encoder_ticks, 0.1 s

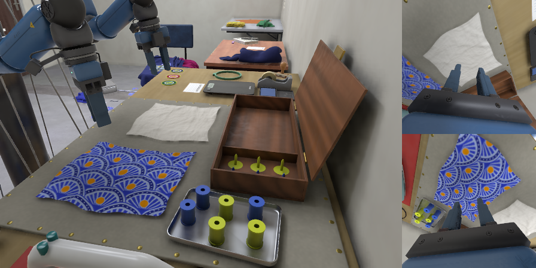R joints 12 8 110 0 -109 -57, 494 -305 154, 16 -3 -99, -69 71 -14, 38. L joints -25 16 103 -6 -110 -21, 509 43 171, 17 3 -98, 67 73 14, 38. Torso joints 774. Base. Camera 833 -790 411, -19 85 -48, 98 22 -1
2188,2144,3297,2049,809,1401,38,1767,2225,3223,1979,793,1814,38,774,0,0,2048

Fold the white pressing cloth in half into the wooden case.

2127,2157,3298,2049,804,1358,38,1795,2228,3227,1987,797,1691,38,774,0,0,2048
